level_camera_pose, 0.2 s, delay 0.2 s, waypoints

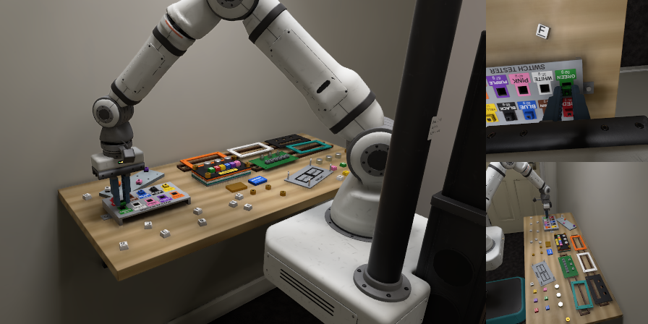R -283 452 854, 0 100 0, -79 0 -61, 13. Camera 498, 1 37 93, 100 -3 0
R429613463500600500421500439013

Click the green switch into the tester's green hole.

R429617464499600500422500438000
